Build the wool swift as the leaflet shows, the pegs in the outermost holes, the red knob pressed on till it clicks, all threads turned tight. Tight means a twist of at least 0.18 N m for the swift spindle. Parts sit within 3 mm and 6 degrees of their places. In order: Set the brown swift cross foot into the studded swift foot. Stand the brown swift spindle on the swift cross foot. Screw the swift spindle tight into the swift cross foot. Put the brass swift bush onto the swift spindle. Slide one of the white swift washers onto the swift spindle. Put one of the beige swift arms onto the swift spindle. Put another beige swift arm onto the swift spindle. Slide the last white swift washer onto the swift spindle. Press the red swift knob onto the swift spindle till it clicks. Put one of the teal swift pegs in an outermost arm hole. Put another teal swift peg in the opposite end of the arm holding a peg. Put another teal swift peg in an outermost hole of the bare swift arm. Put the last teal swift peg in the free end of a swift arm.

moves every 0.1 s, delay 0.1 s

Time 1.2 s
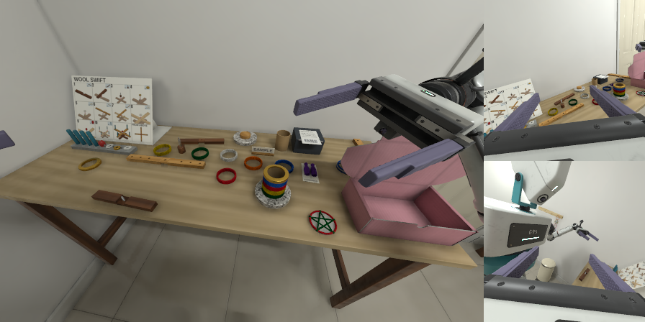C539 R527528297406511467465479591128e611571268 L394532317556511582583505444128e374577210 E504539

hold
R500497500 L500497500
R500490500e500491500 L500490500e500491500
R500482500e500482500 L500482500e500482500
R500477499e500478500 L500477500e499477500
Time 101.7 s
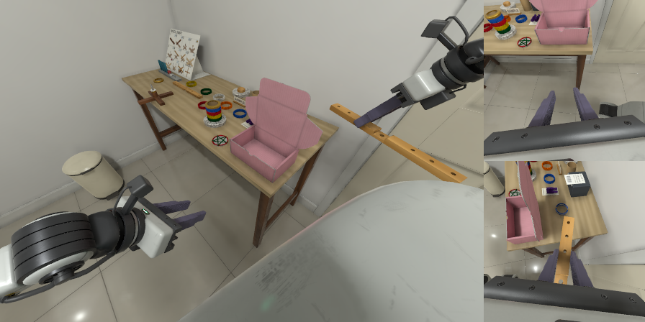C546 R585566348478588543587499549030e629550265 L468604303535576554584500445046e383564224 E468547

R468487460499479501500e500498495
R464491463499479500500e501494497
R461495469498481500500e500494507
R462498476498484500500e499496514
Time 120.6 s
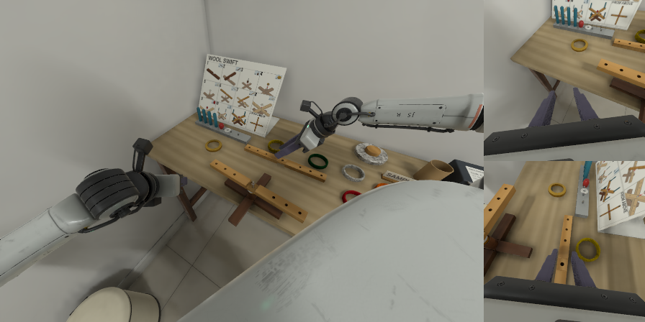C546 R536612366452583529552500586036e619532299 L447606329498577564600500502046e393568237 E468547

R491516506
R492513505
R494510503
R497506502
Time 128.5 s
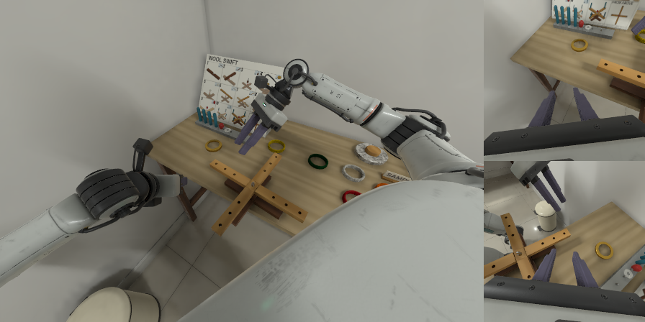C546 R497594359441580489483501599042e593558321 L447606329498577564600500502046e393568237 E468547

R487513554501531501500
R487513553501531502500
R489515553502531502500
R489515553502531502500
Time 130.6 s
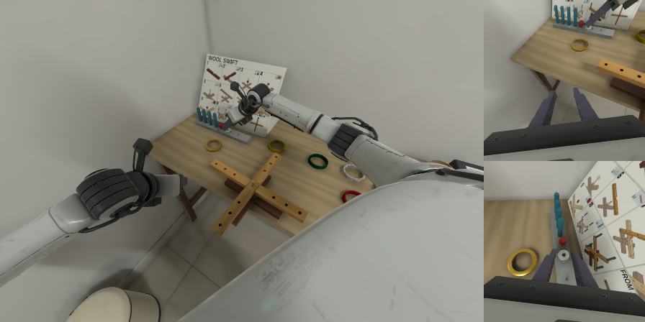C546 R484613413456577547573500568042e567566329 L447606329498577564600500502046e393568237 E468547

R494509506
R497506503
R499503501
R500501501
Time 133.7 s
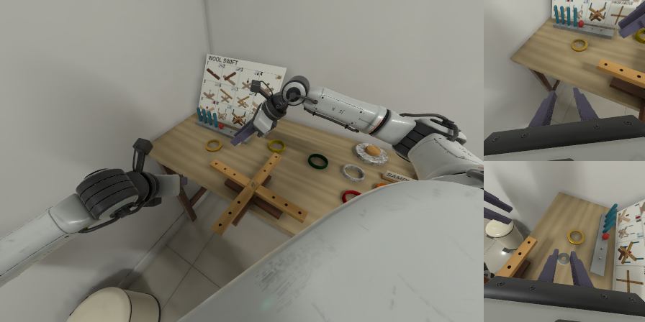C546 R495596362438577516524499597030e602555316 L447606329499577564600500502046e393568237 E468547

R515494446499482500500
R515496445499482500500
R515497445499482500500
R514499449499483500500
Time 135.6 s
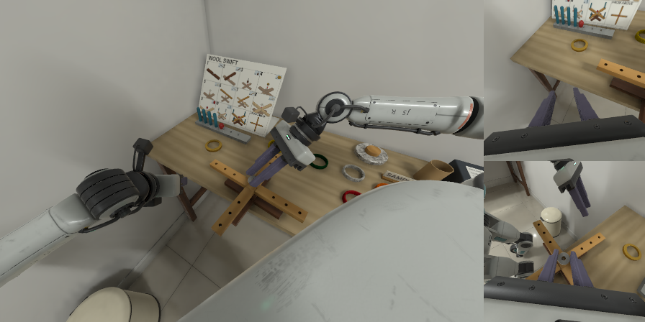C546 R506597322437576486478500598030e617537302 L448606329498577564600500502046e393568237 E468547

R500510500
R500508500
R500506500
R500504501
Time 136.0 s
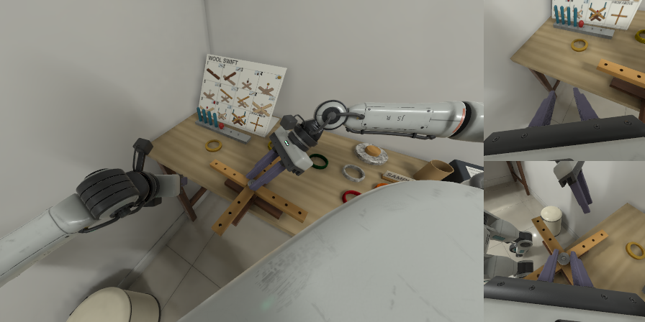C546 R506600322437576486478500598030e617538302 L448606329498577564600500502046e393568237 E468547

R500502501
R500501500
hold
hold
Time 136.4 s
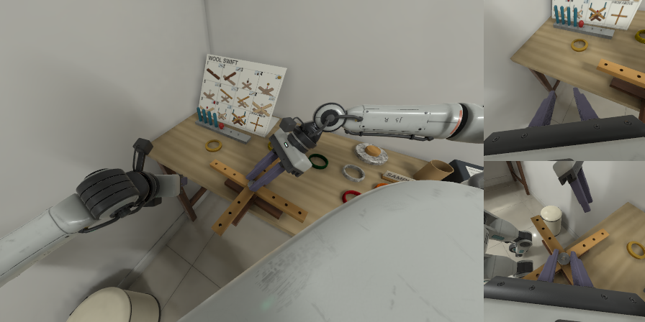C546 R506601322437576486478500598030e617538303 L447606329498577564600500502046e393568237 E468547

R500500500500500500514
hold
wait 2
R500499500
R503496501
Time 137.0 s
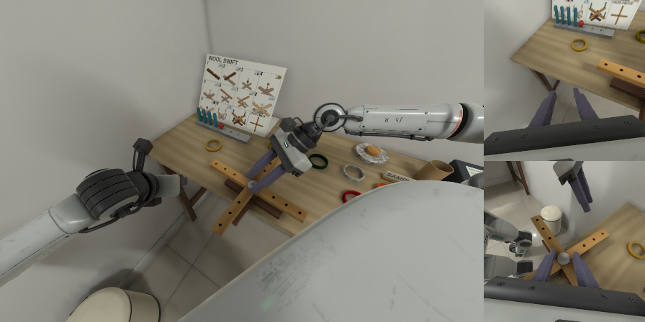C546 R506601322437576486478500598044e617538303 L447606329498577564600500502046e393568237 E468547

R507491502
R512485503
R514482506500501500494e507485489
R507484520500505500500
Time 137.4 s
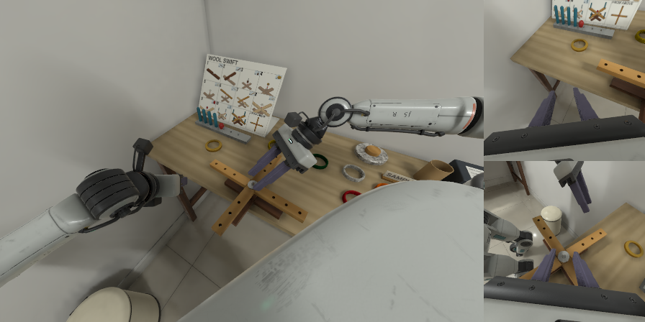C546 R510596323437576486479500598044e619532299 L448606329498577564600500502046e393568237 E468547

R498489536499509501500
R489496546499512502500
R484501552500514502500
R482505553500514501500
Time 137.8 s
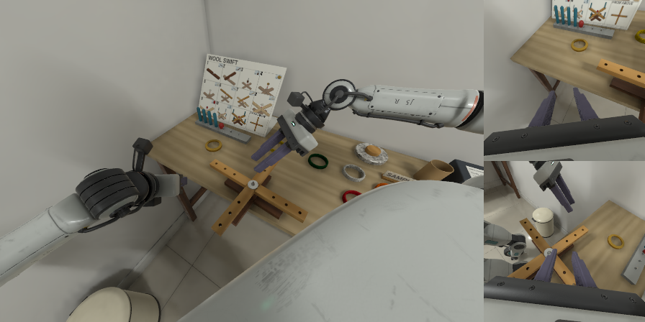C546 R508592339434575495493501600038e616540305 L447606329498577564600500502046e393568237 E468547

R481507553501515501500
R480508553501515502500
R480509552501515502500
R480511552501515501500
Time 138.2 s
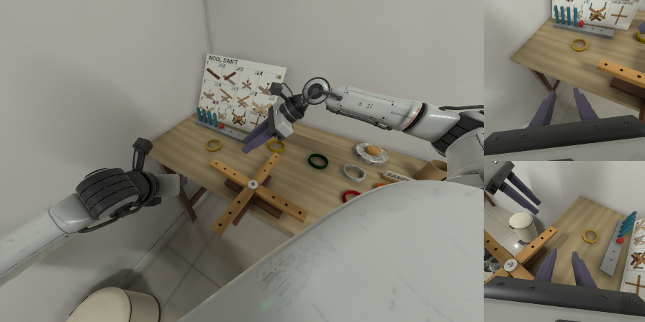C546 R500595363433573509514501599038e605553314 L447606329498577564600500502046e393568237 E468547

R479511552502515501500
R479510552502515502500
R480511552501515502500
R481512552501515501500
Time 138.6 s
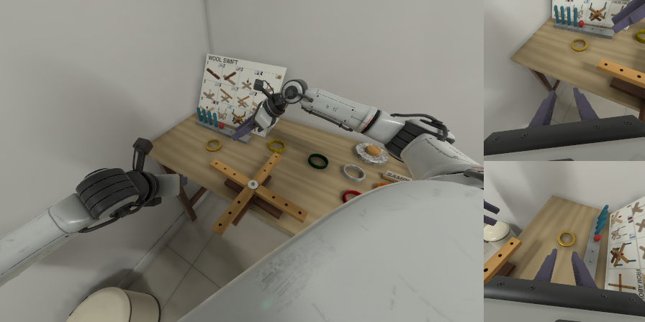C546 R491600385435572524535501594038e590561322 L447606329498577564600500502046e393568237 E468547

R481512551502515501500
R482511548502514501500
R484509543502513501500
R489507532502510501500
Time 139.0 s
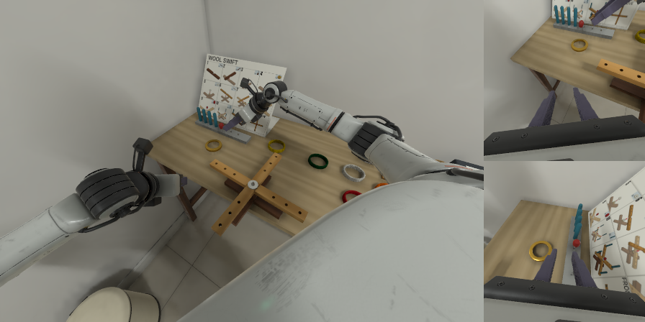C546 R484605406440571537554501584038e574564328 L447606329498577564600500502046e393568237 E468547

R493505521502506501500
R497502512501503500500
R498501506501502500500
hold
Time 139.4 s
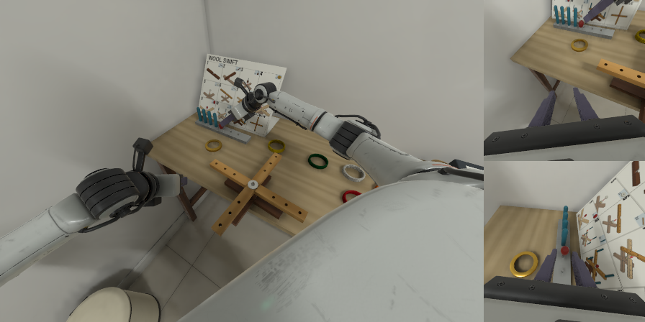C546 R481607415443570543560501580038e568564329 L448606329498577564600500502046e393568237 E468547

hold
hold
hold
hold
R496505503
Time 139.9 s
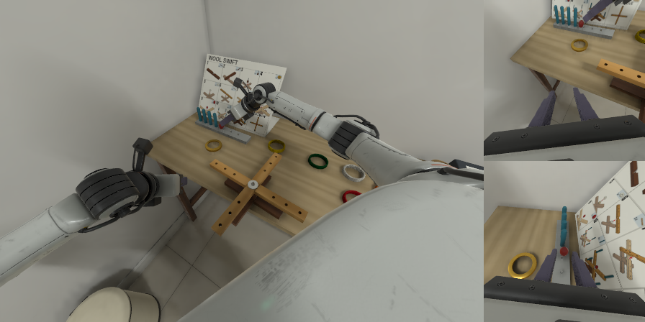C546 R481607415443569544561500579038e569565329 L448606329498577564600500502046e393568237 E468547

R491511507
R488513509
R489513508500500499500
R491511506
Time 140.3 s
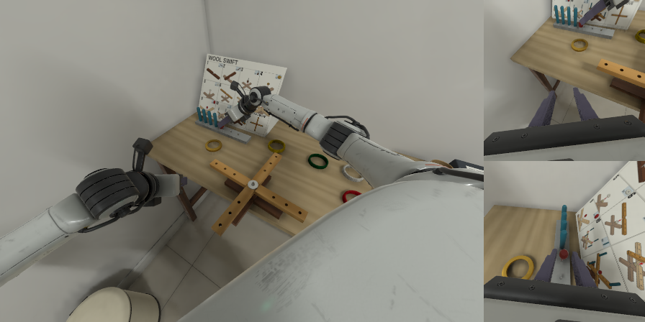C546 R476612418443570543561500580038e561566330 L447606329498577564600500502046e393568237 E468547

R493508505
R496505504
R499503502
hold
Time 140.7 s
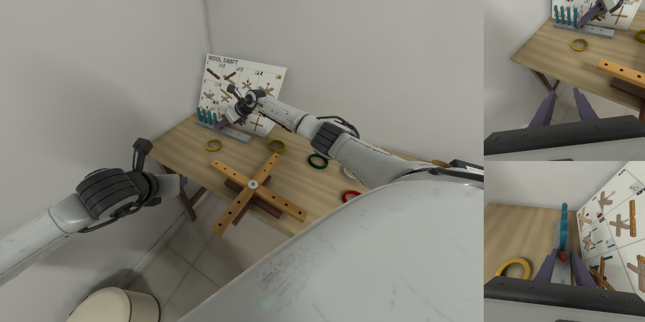C546 R474615420443570543561500580038e557566330 L448606329498577564600500502046e393568237 E468547

hold
R499500500500500500479
hold
hold
hold
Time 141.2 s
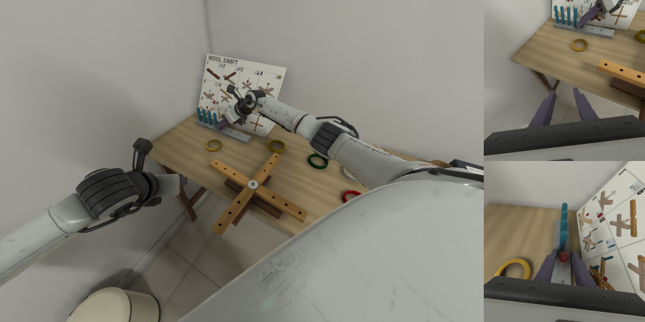C546 R474615420443570543561500580028e557566330 L448606329498577564600500502046e393568237 E468547

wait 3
R500500500500500500490
hold
hold
R500497500
R500493500
R501487500
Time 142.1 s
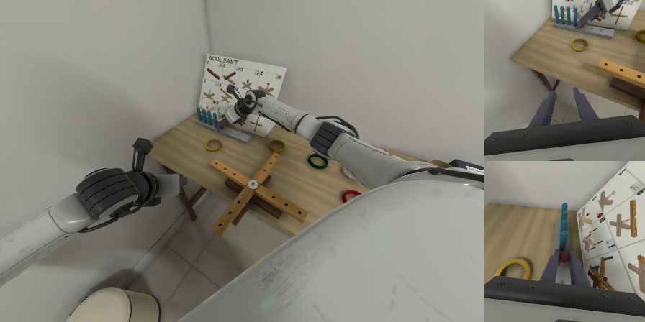C546 R474614420443570543561500580025e557565330 L447606329498577564600500502046e393568237 E468547

R501483498
R505480486500496500500
R509479471500492500500
R513482460500489501500
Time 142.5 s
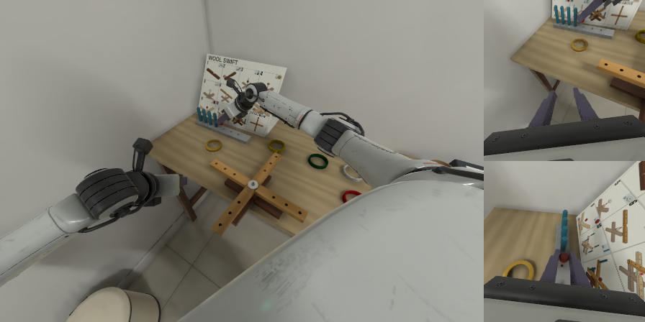C546 R476606416442570542558499582025e566564330 L448606329499577564600500502046e393568237 E468547

R515485454499488501500
R516487451499487500500
R516489449499486500500
R516491449499486500500
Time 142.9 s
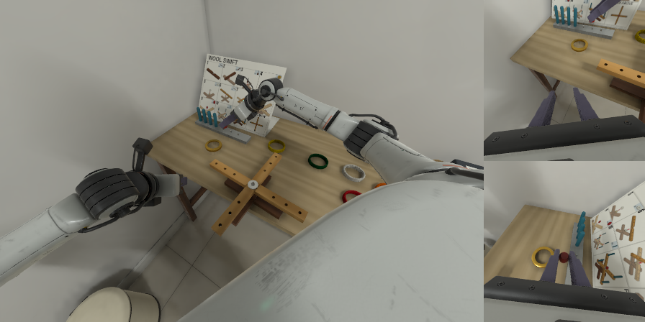C546 R482599396435570531543499590025e584562325 L447606329499577564600500502046e393568237 E468547

R516491449499486500500
R517492449499486500500
R517493449499486500500
R517494449499486500500
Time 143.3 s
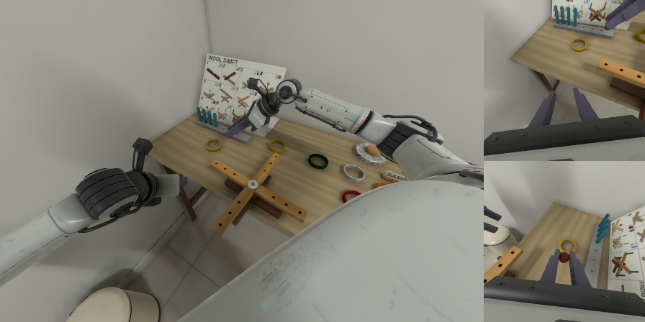C546 R489596374431570518524499597025e598558318 L448606329499577564600500502046e393568237 E468547

R517494449499486500500
R517495448499486501500
R517496448499486501500
R518497449500486500500
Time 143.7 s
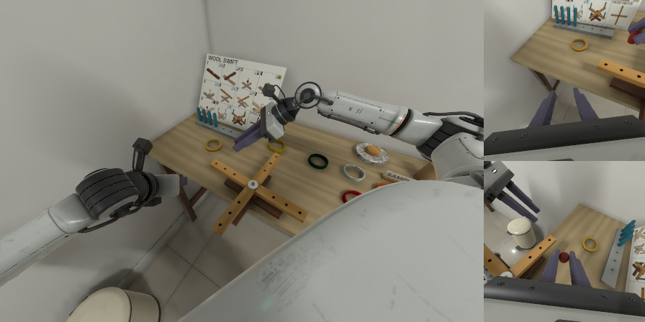C546 R497593351428570503504500600025e611548309 L447606329499577564600500502046e393568237 E468547

R518497450500487500500
R516498453499488500500
R514500458499489500500
R511501469499491500500
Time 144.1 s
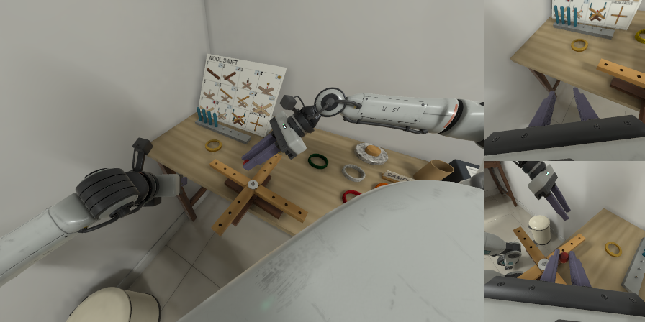C546 R504592330429570490486500599025e618535301 L447606329498577564600500502046e393568237 E468547

R507501481499494500500
R504501490
R502501495500499500500
hold
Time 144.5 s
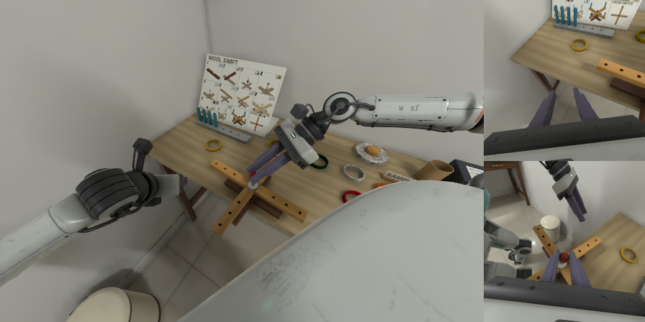C546 R507593322430570485479500598025e619531299 L447606329498577564600500502046e393568237 E468547

hold
hold
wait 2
R500502500
R500504501
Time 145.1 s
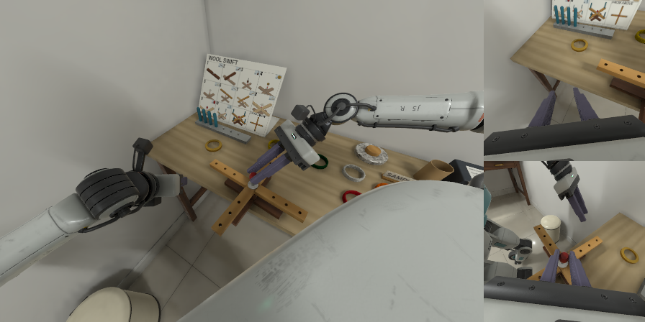C546 R507593322430570484478500598025e619531299 L448606329498577564600500502046e393568237 E468547

R500507501
R500509500
R500510500
R500510500501500499500
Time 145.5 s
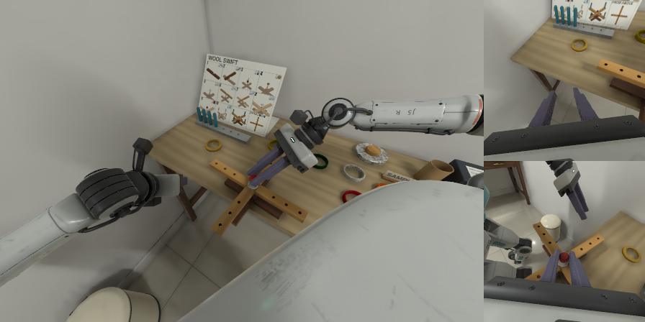C546 R506597322430570484478500598025e619532300 L448606329498577564600500502046e393568237 E468547

R500509501501500498500
R500510501
R500510501500500498500
R501511501
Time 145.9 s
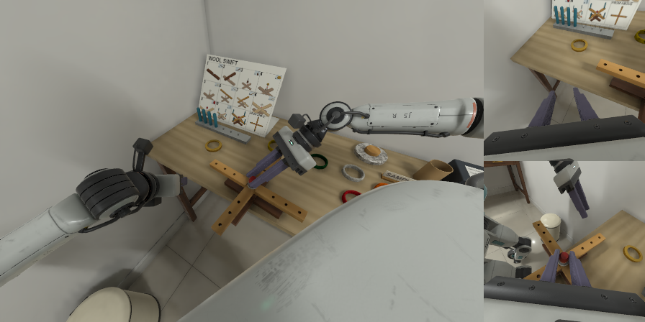C546 R506598322431570485478500598025e619533301 L447606329498577564600500502046e393568238 E468547

hold
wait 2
R501505501
R501502501500500499500
R501500501500500500500
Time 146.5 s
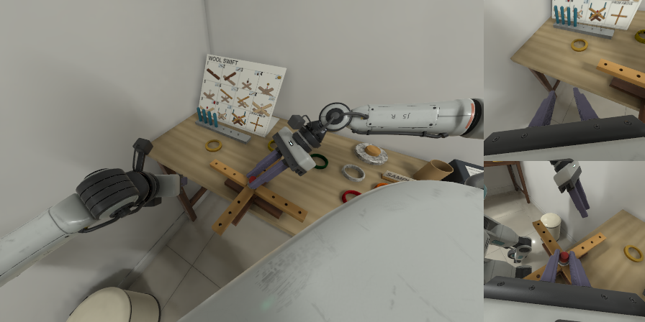C546 R506599322431570485478500598024e619533300 L447606329498577564600500502046e393568238 E468547

R501497501
R500496501500500501500
R499496500500500501500
R500497500
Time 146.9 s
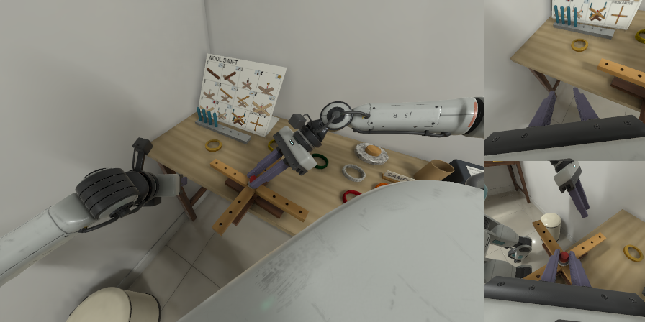C546 R506598322430570484478500598024e619533300 L447606329498577564600500502046e393568237 E468547

hold
hold
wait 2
R500500500
R500502500500500500500
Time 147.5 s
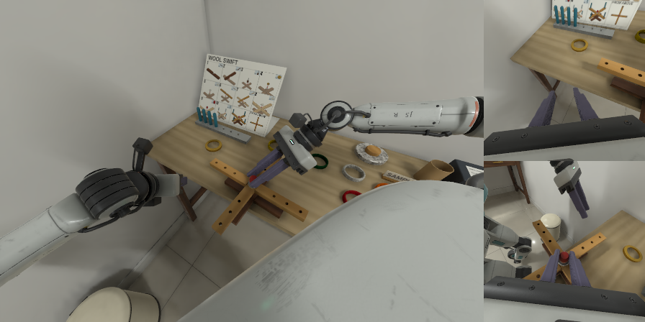C546 R507598322430570485478500598024e619533300 L448606329498577564600500502046e393568237 E468547

R500502500
R500501500500500500514
hold
hold
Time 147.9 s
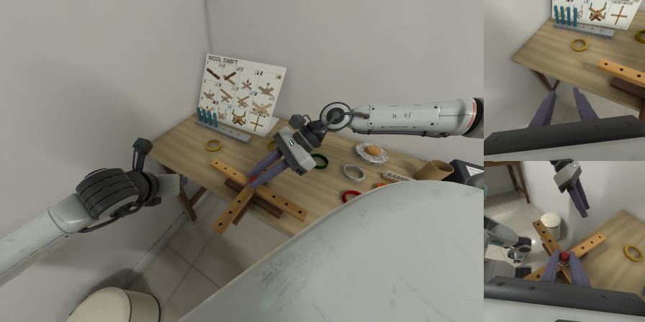C546 R507599322431570485478500598024e619533300 L448606329498577564600500502046e393568237 E468547

hold
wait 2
R501500500
R504496501
R509491502
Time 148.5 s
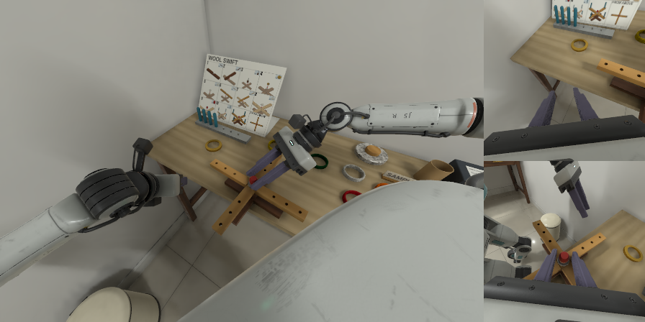C546 R507598322430570484478500598038e619532300 L448606329498577564600500502046e393568237 E468547

R515485503
R517481506500501500489
R509480518500505500500
R498483531500509500500
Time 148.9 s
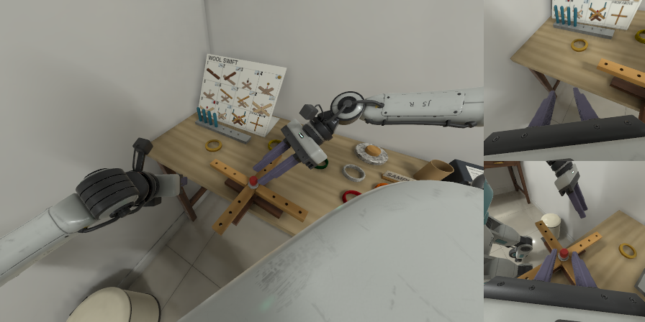C546 R513591325430570486480499598038e621524295 L448606329498577564600500502046e393568237 E468547

R488488541500512500500
R482493547500515500500
R480497548500516500500
R479499548500516500500
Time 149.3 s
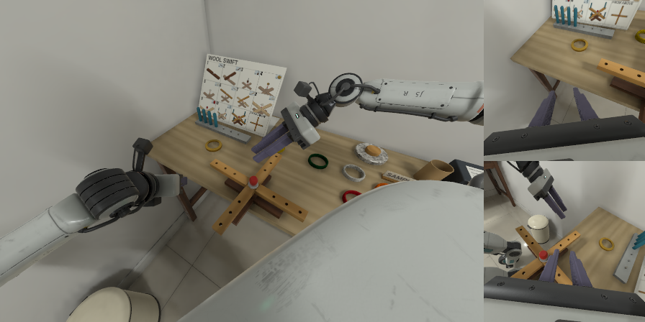C546 R508586343429570499499500600027e617538303 L447606329498577564600500502046e393568237 E468547

R477500548500516501500
R477502548501516501500e473533523
R477504547501516500500
R477503547501516500500
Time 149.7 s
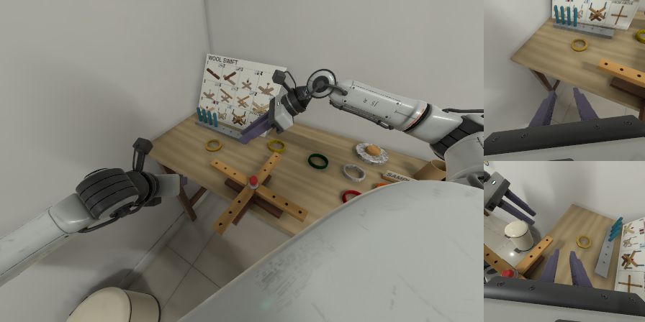C546 R498587364430570515522501597027e605554314 L447606329498577564600500502046e393568237 E468547

R477505547501516500500
R478506547501516500500
R478506546501516500500
R478507546501516500500
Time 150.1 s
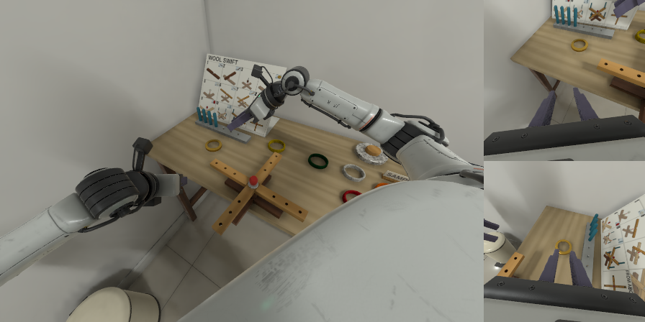C546 R488589385436570531545501590027e589562323 L447606329498577564600500502046e393568237 E468547

R478508546501516500500
R479508545501516500500
R481508541502514499500
R483508536502512499500
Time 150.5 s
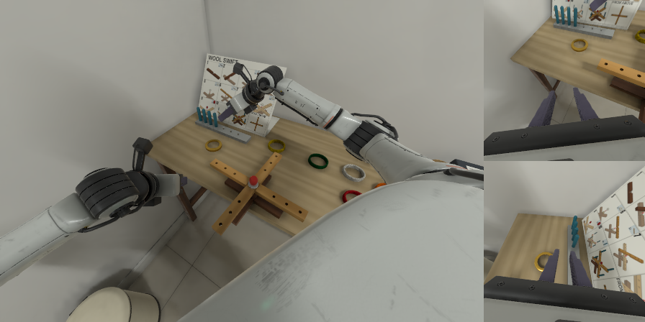C546 R479592404445570545564501577027e571564329 L448606329498577564600500502046e393568237 E468547

R488506527501509500500
R493504518501506500500
R497501510501504500500
R499501504
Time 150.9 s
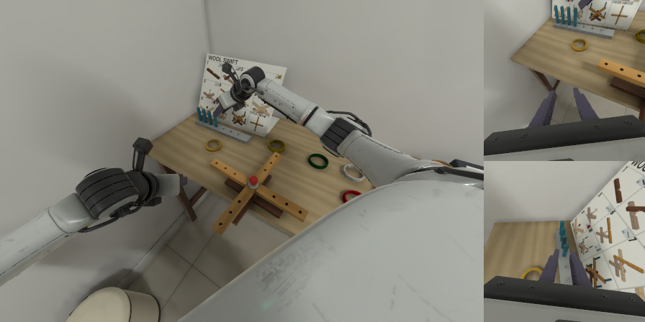C546 R474595415451570552573500568027e562563330 L448606329498577564600500502046e393568237 E468547

hold
R500500501
hold
hold
hold
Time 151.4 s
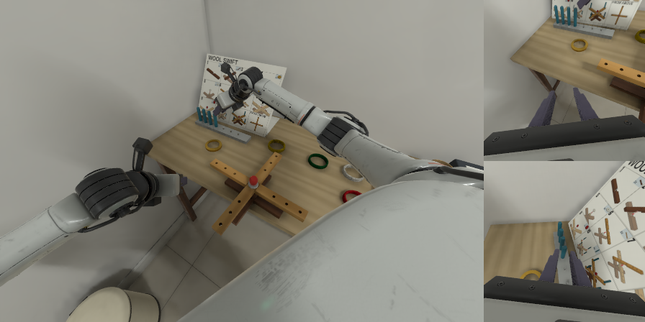C546 R474595416451570553574500568027e561563331 L448606329498577564600500502046e393568237 E468547

R496505504
R492511509501500500500
R488517513
R487519514
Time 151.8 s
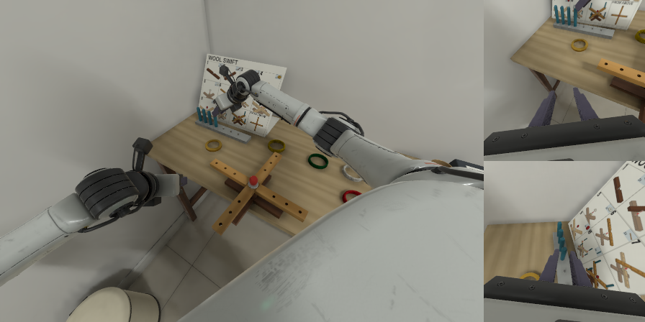C546 R471599419451569553573500568027e556564331 L447606329498577564600500502046e393568237 E468547

R489515511
R493509507
R496505504
R498502503
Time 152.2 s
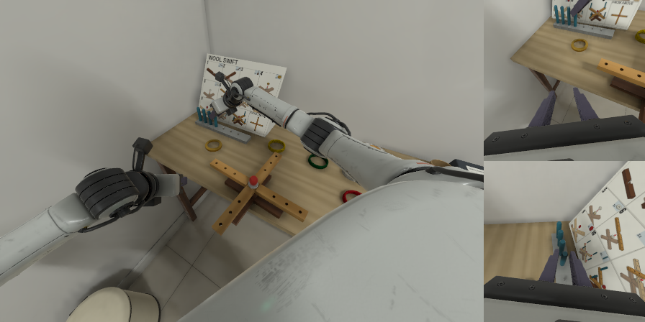C546 R468604423451569553573500568027e550564331 L447606329498577564600500502046e393568237 E468547

hold
R500500500
R500500500500500500473
hold
hold
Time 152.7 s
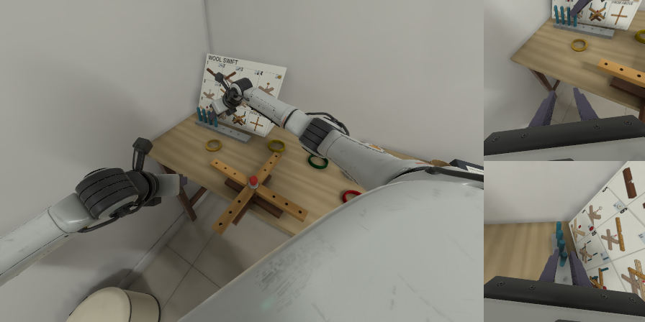C546 R467604423451569553573500568027e549564331 L448606329498577564600500502046e393568237 E468547

hold
hold
hold
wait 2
R500496500 L488498496500497500482
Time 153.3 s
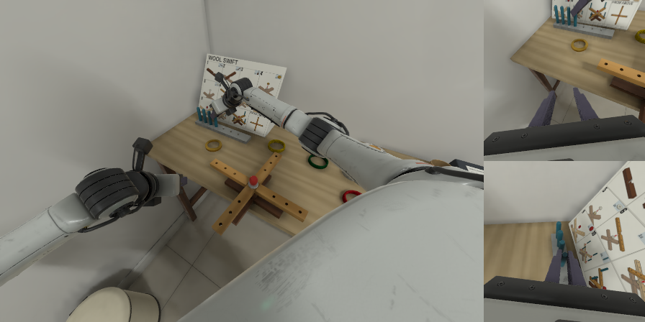C546 R467604423451569553573500568014e549564331 L447606329498577564600500502046e393568237 E468547

R500491500 L475496492500494500500
R500483500 L462494487500492500500
R499478497 L453492484500490500500
R496475486 L449491483500488500500e481489472
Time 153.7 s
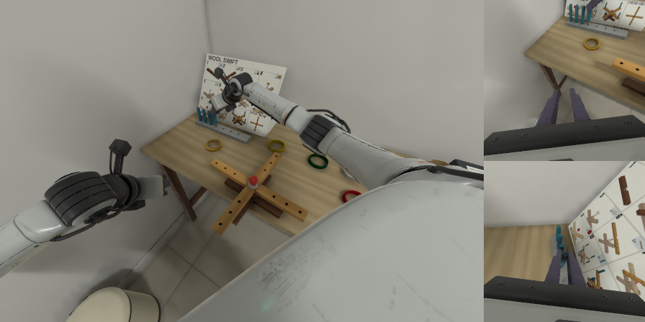C546 R467598423451569553573500568014e550561332 L432603324491577564599500514028e386566228 E468547

R491474473 L449492482500488500500
R487477462 L449491483500488500500
R484481455 L449492483500488500500
R483485451 L449492482500488500500
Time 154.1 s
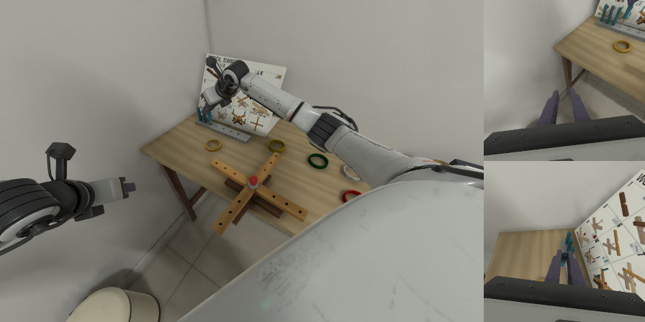C546 R462587407451569554574499568014e555561332 L409599316480576561595499532028e379562215 E468547

R483487450 L449492482500488500500
R482488450499499500500 L449492482499488501500
R482489450 L450492483499488501500e493487478
R483490453 L453492484500489500500
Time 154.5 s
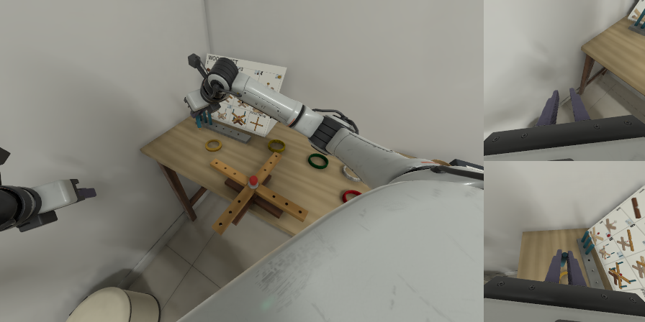C546 R454581385451569553573500568014e554563331 L387596309469577556588500548028e376557204 E468547

R485491458 L458492485500490500500
R489492469 L469495489500492500500
R493495481 L481497493500495501500
R496498490 L490499496
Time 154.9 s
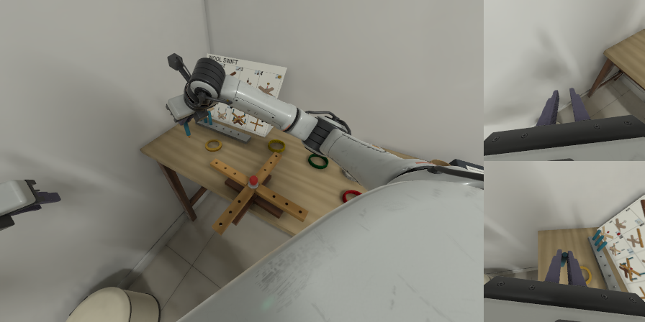C546 R449578371451569553573500568014e550563331 L373593304463577552581500558028e375554198 E468547

R498499496 L496499498500499500500
L499500500
R500500500
L500500500
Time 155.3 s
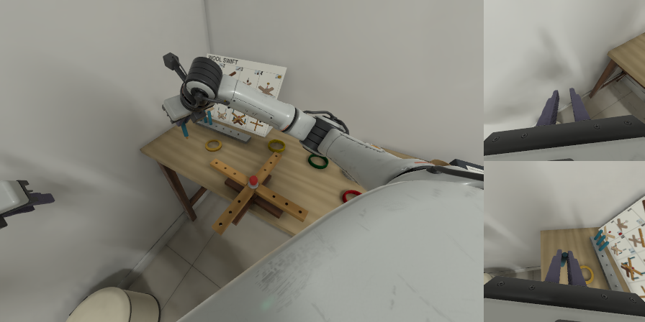C546 R448578370451569553573500568014e549563331 L372593303462577552581500559028e375554198 E468547

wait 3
B500500498
B500500493
B500500485
B500500477
